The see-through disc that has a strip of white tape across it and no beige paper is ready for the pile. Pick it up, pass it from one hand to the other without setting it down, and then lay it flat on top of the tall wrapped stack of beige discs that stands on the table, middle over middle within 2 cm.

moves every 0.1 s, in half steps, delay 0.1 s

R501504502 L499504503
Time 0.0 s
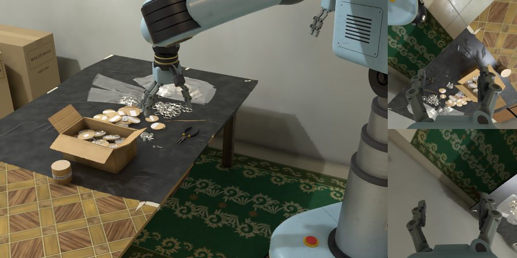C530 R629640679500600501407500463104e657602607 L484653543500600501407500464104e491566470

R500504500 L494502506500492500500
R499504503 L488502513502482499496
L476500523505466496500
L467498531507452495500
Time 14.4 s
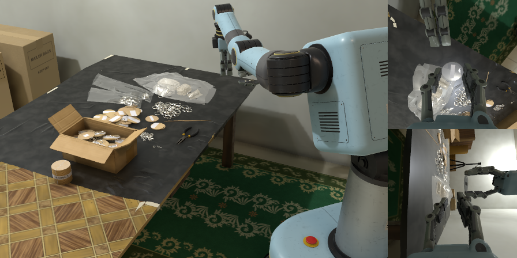C530 R550690687401505487495400499022e641667626 L534679679508600499501499400048e545635603

hold
R493492494
R485476485498500501500
R474460474
R468454472498500501496
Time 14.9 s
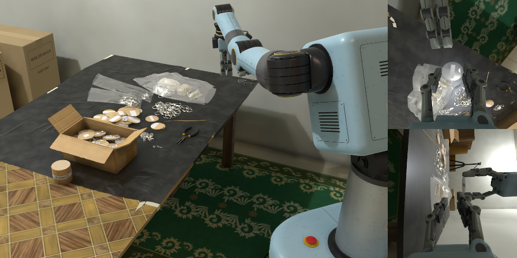C530 R549687685401505487495400499022e640669623 L534679679508600499501499400048e545635603

R466468478
R469488489500500500496
R476502495
R482504499
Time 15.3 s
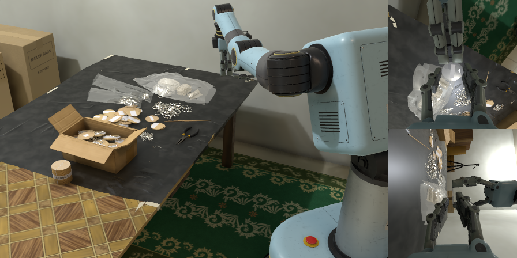C530 R543680681401505487495400500017e637672618 L534679679508600499501499400048e545635603

hold
R496502502
hold
R498504501500500500484
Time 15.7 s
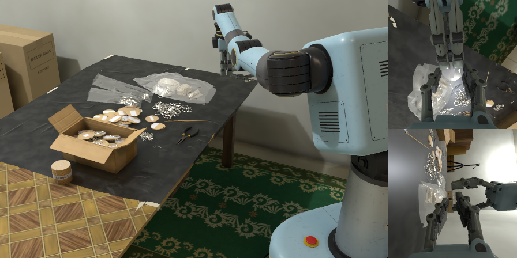C530 R540680680401505487495400500017e636671619 L534679679508600499501499400048e545635603

hold
hold
hold
hold
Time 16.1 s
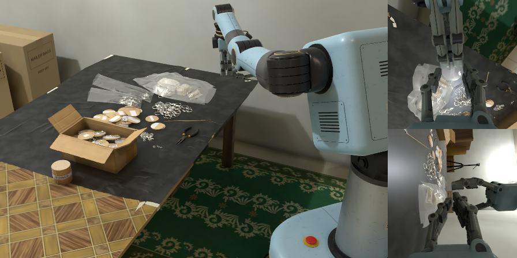C530 R540680680401505487495400500004e635671619 L534679679508600499501499400048e545635603

hold
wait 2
L501502502500500500517
hold
hold
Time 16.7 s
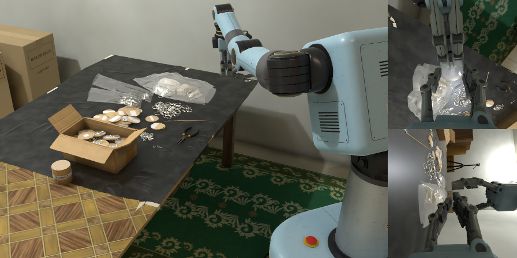C530 R540680680401505487495400500003e635671619 L534679679508600499501499400053e545635603

L500504500
hold
hold
L492498501500500500505
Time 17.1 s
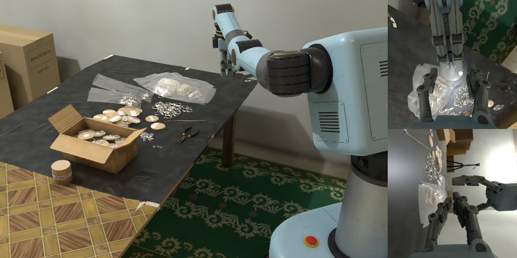C530 R540680680401505487495400500003e635671619 L534679679508600499501499400065e546635603

L478490499
L456484493500498500512
L433484485499496498500
L416488477497492497500
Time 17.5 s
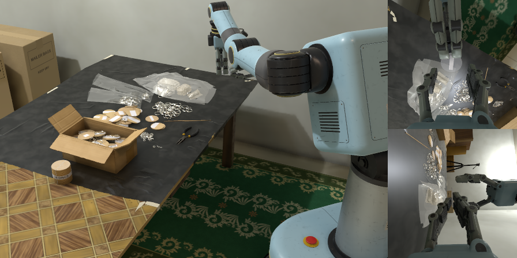C530 R540680680401505487495400500003e636671619 L528676678508600499502499400067e543634603

L405496467494488496500
L402504460493484494500
L400508456493484494500
L401506453496484495500
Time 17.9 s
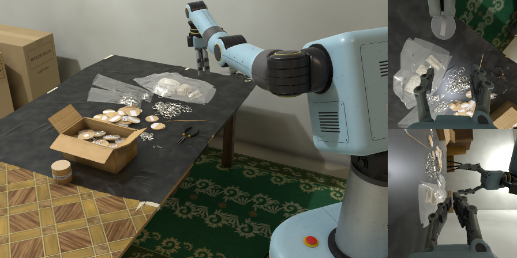C530 R540680680401505487495400500003e636671619 L508675671512599496511495401077e532631600

L404504450497484497500
L405508447497484497500
L407504446496484495500
L408504444496484495500
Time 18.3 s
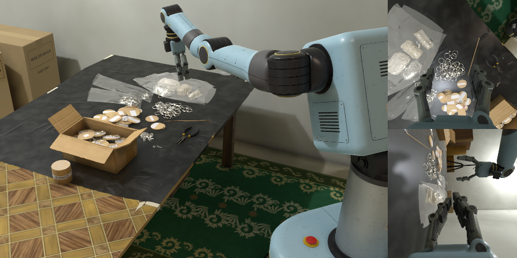C530 R540680680401505487495400500003e636671619 L488675660516599496522492403077e520631595

L411504440497484497500
L412506438499484498500
L413504435499484498500
L416504432499484498500
